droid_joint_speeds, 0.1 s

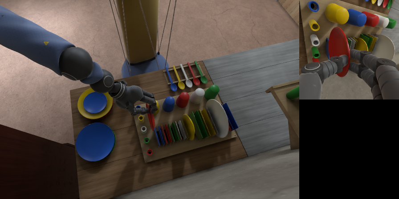R joints 92 61 -107 113 -41 3 50, 752 -229 247, 25 52 -81, -7 85 53, 0, tips 0 -12 176, 15 9 177, -15 9 176. Torso joints 856. Base. Camera 983 -315 927, -37 14 -92, 33 94 1

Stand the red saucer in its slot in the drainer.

[-0.06, -0.24, 0.11, 0.00, -0.03, -0.14, 0.20, 1.00, 0.000, 0.000, 0.000, 0.000, 0.000, 0.000, 0.000, 0.000, 0.000, 0.002, 0.000, 0.000, 0.00]
